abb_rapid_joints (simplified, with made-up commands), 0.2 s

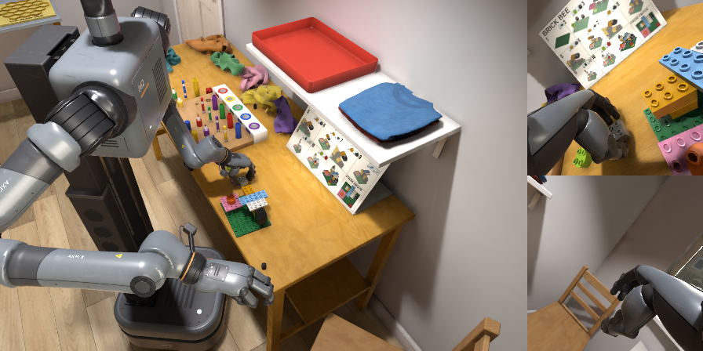R joints -50 53 32 129 -139 25 -153, 419 -412 297, 47 -6 -88, 87 -15 47, 44, tips 17 16 124, 26 77 125, 6 77 125, -13 40 67. L joints -20 31 -53 109 -37 -75 102, 311 171 24, 1 1 -100, -79 -61 -1, 44, tips 17 -16 124, 26 -77 125, 6 -77 125, -13 -40 66. Torso joints 771. Base. Camera 465 -776 1045, -5 69 -72, 100 8 1
T_ROB_R: MoveAbsJ [-50.2,52.8,31.6,129.3,-139.5,24.9,-153.5], v10, fine, tool0;
T_ROB_R: g_MoveTo 44.4;
T_ROB_R: Set_thumb [17.1,15.9,123.9];
T_ROB_R: Set_index [26.3,77.0,125.0];
T_ROB_R: Set_middle [5.6,76.7,125.0];
T_ROB_R: Set_ring [-13.1,40.3,66.6];
T_ROB_L: MoveAbsJ [-20.3,31.5,-53.4,108.6,-36.8,-75.5,101.7], v10, fine, tool0;
T_ROB_L: g_MoveTo 44.2;
T_ROB_L: Set_thumb [17.0,-16.3,123.6];
T_ROB_L: Set_index [26.3,-77.1,124.9];
T_ROB_L: Set_middle [5.6,-76.8,124.8];
T_ROB_L: Set_ring [-13.1,-40.3,66.4];
Set_torso [771.4];
Set_base [0.0,0.0,0.0];

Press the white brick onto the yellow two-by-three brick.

T_ROB_R: g_MoveTo 44.8;
T_ROB_R: Set_thumb [17.2,16.0,123.9];
T_ROB_R: Set_index [26.6,77.0,125.0];
T_ROB_R: Set_ring [-13.2,40.6,66.0];
T_ROB_L: MoveAbsJ [-20.1,31.4,-53.4,108.4,-36.6,-75.4,101.5], v10, fine, tool0;
T_ROB_L: g_MoveTo 43.6;
T_ROB_L: Set_thumb [17.1,-16.4,124.0];
T_ROB_L: Set_index [26.2,-77.2,124.5];
T_ROB_L: Set_ring [-13.1,-40.4,66.3];
Set_base [0.1,0.0,0.0];
